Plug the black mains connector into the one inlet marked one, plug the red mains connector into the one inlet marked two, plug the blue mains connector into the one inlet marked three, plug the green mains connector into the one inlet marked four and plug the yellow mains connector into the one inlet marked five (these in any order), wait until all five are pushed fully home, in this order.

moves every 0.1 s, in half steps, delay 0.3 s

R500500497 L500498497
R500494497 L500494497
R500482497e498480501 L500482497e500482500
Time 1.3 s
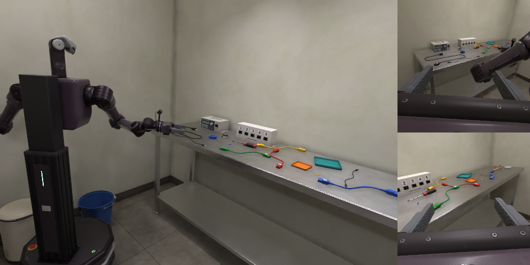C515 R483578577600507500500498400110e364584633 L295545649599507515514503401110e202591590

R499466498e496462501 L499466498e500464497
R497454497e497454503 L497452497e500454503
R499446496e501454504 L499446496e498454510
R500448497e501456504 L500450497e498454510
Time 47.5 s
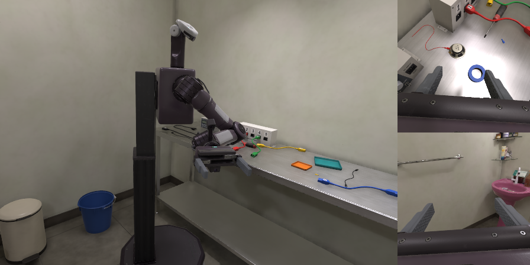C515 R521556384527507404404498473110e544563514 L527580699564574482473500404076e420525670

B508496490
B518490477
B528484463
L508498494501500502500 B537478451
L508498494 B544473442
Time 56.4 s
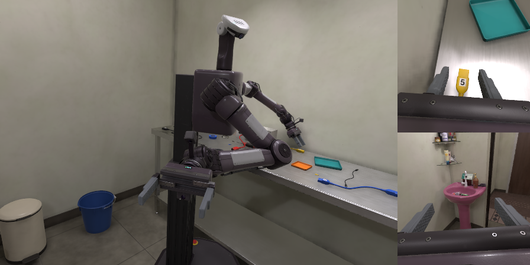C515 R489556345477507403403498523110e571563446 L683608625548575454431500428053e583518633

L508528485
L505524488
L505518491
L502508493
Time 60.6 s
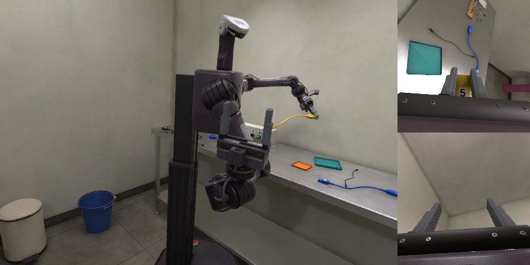C515 R530511375501400497415498552079e545583453 L677550581534561429461441430022e576510637

R587528576450512521497e300478416 L487488409475486520500
R586528579450512521500e323446403 L488488411475486520500
R586528582450514521497e367428402 L490488412475486520500
R587528586449516517500e412428412 L491488414474484519500
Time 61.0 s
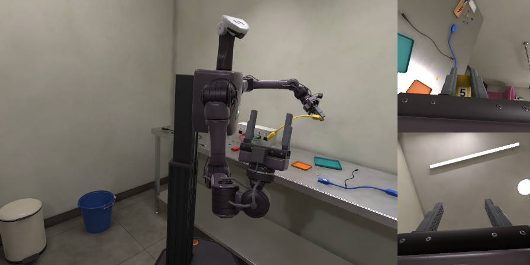C515 R549516392516407533420508559072e505586442 L675548561533553422479423439022e577511636

R590526589451516512500e450438427 L491488414474484522500
R591524594451520504500e480454441 L490488412474486522500
R593520600451524497495 L490488412475486520500
R593518602451524497500 L491488414475486520500
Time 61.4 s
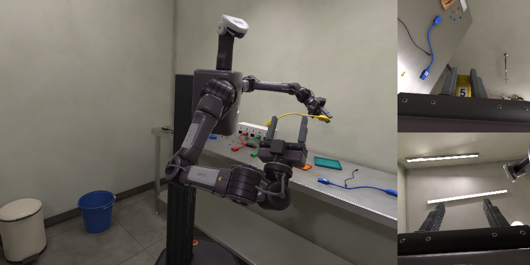C515 R567522410531428562424521562069e484573424 L673546541534543416497411454022e580511634

R591514604452524496500 L489486415475486520500
R591514604451526494500 L489488415475486520500
R590512602451526494496 L490488420477486519500e540502470
R589510601451526494500 L492492437482488515500e532500476
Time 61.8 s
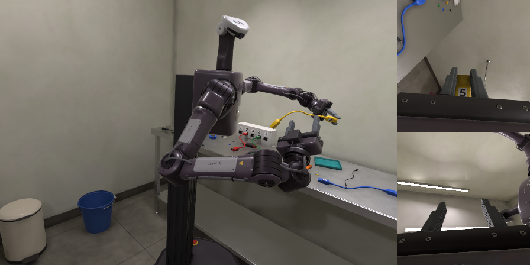C515 R588527431541452578435545561064e486567415 L672543522537532413516405472022e587512630

R589510601451526494497 L494494458488492510500e523502481
R589510601451526494500 L495496478492496506500e514500489
R589510598451526494500e596482462 L497496490e509502492
R588510593454526494500e613488476 L497496497498500501500e506502495
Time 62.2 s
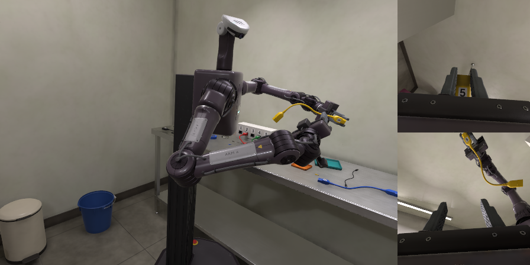C515 R608529453553478582448569551057e496563406 L670541506542524412531405489022e594512625

R585508590454524494496e627496493
R584508589452524493500e642500515
R586508587452526493500
R579508580465520495500
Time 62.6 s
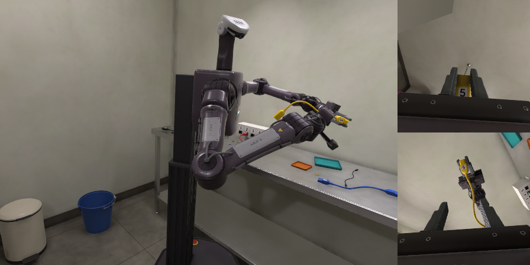C515 R627532475566503575459586532053e520561401 L670541503542523412533406492022e595513624

R569508567477512498500
R550508547489506499500
R533506527496504498500
R516502510
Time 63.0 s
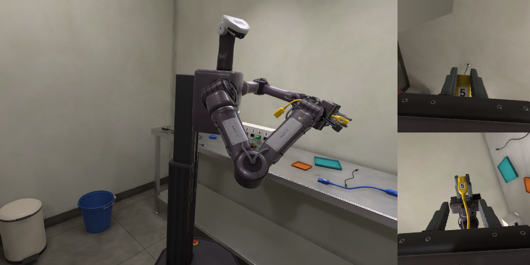C515 R646534493576520562466593511053e547561410 L670541503542523412533406492022e595513624

hold
hold
hold
hold
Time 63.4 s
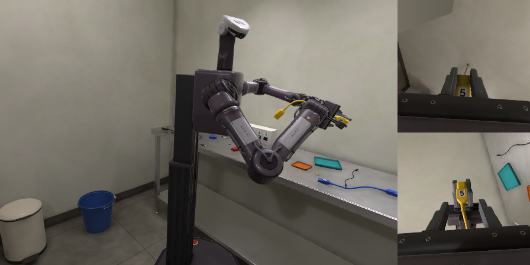C515 R652536499577522559467594508053e552561413 L670541504542523412533406492022e595513625

hold
hold
R495498497
hold
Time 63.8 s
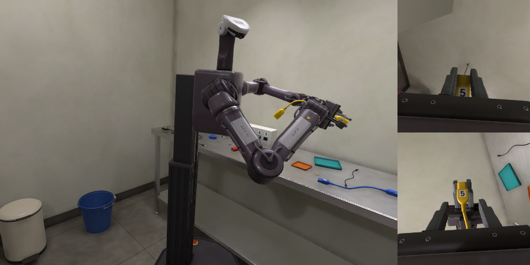C515 R652535499577522559467594508053e552561413 L670541504542523412533406491022e595513624

hold
hold
hold
hold
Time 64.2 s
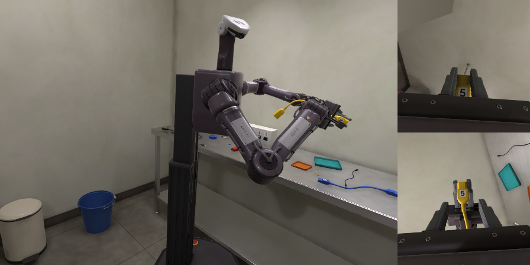C515 R652535498578522559467594508053e552561413 L670541503542523412533406491022e595513624

hold
hold
hold
hold
hold
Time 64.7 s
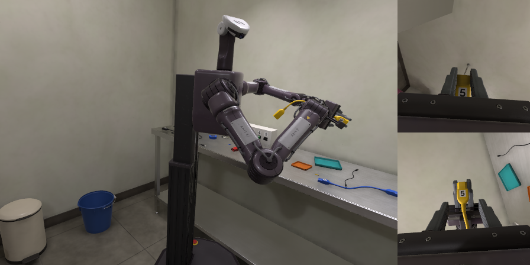C515 R652535498578522559467594508053e552561413 L670541503542523412533406491022e595513624

hold
hold
hold
hold
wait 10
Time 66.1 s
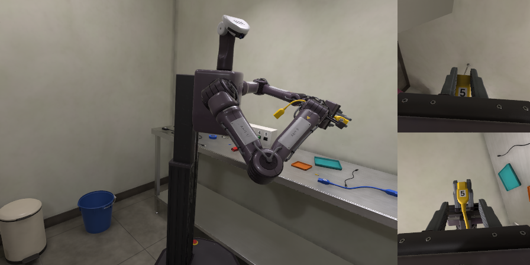C515 R652535498578522559467594508053e552561413 L670541503542523412533406491022e595513624

hold
hold
hold
hold
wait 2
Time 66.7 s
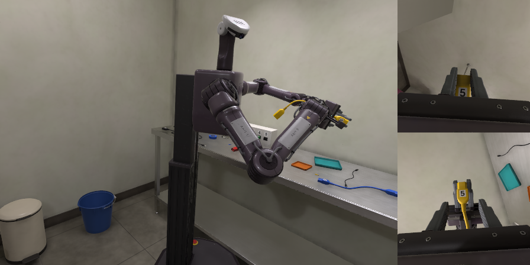C515 R652535498578522559467594508053e552561413 L670541503542523412533406491022e595513624

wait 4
R512500508500500500493
R524504516502500499489
R528506521
R524506519
R518504516
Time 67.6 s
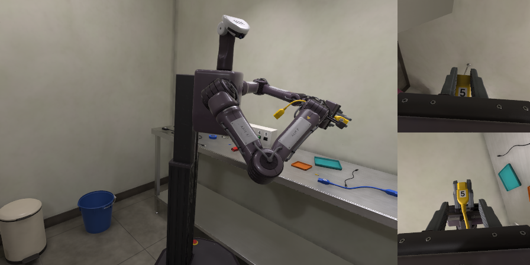C515 R654535500578522559467594509053e554561415 L670541503542523412532406491022e595513624

R513504513
R512502508
R510502509
R505500506
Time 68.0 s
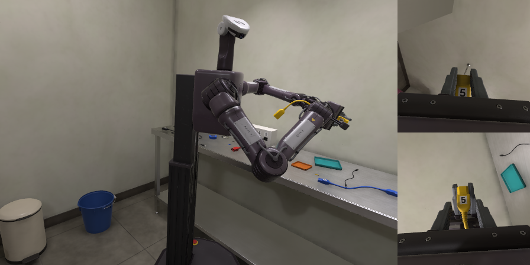C515 R660537504578521559467594509042e557562419 L670541504542523412533406491022e595513625

R500498500
hold
R496498498500500500460
R496498498500500500460
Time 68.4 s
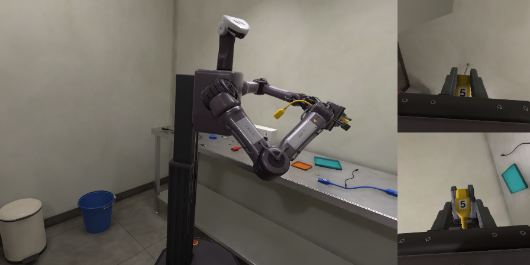C515 R662538506578521559467594509042e559562420 L670541504542523412533406492022e595513625

R496498498500500500460
R496498498500500500462
hold
hold
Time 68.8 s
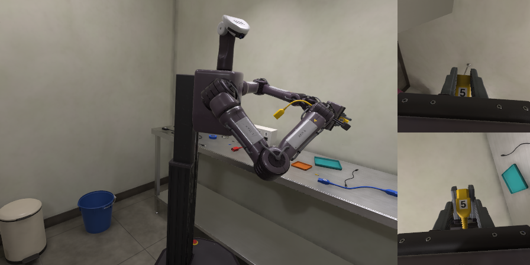C515 R662538506578521559467594509025e559561420 L670541504542523412533406491022e595513625

hold
hold
hold
hold
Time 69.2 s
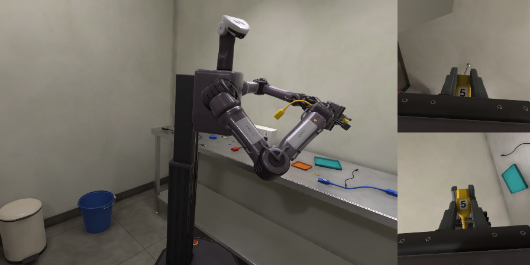C515 R662538506578522559467594509024e559561420 L670541503542523412533406491022e595513625

hold
hold
hold
hold
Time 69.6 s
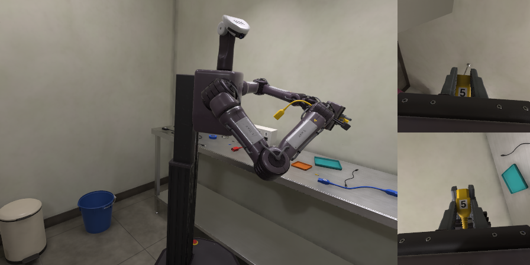C515 R662538506578522559467594509024e559561420 L670541503542523412533406492022e595513625

hold
hold
hold
hold
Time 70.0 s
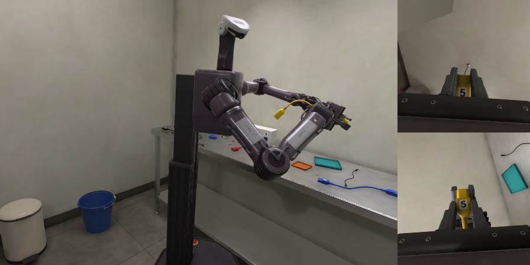C515 R662538506578522559467594509024e559561420 L670541504542523412533406491022e595513625

hold
hold
hold
hold
hold
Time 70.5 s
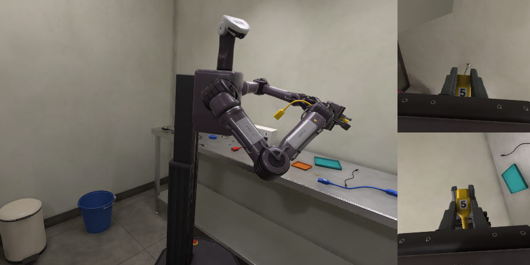C515 R662538506578522559467594509024e559561420 L670541504542523412533406491022e595513625

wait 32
L496498498500500500522
hold
hold
hold
hold
hold
hold
hold
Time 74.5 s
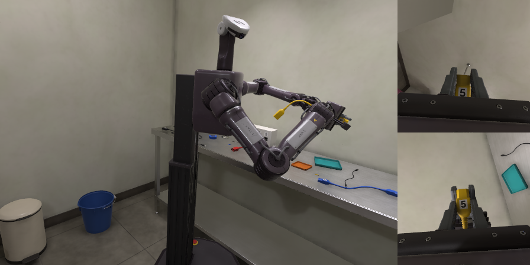C515 R662538506578521559467594509024e559562420 L670541504542522412533406492038e594513625

L492496506
L485492523
R497498500 L479492543503500497500
L474496563509500495500
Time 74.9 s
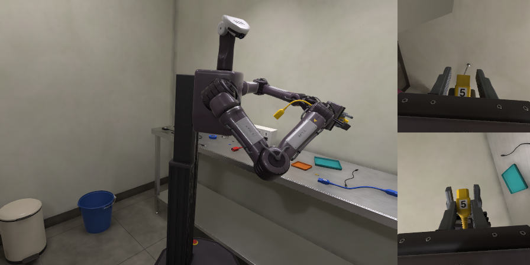C515 R662538506578521559467594509024e559562420 L670541504542523412533406492044e594513625

R496500498497498500500 L475506567519504492500
R492502494490498500500 L485520560533508486500
R490506485480498501500 L492530550543510483503
R485512476468496503500 L497536547547510482500
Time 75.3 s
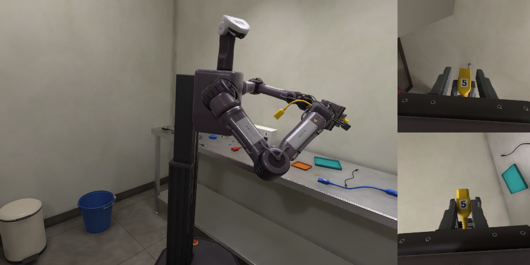C515 R662538506577522559467594508024e559561420 L666540515543526413530406487044e584513633

R481514474461494504500 L500538550547510479505
R478516474457492505500 L497536552547510479500
R477516472454492504500 L496536555547508482500
R479516471454492504500 L498536554547508482500
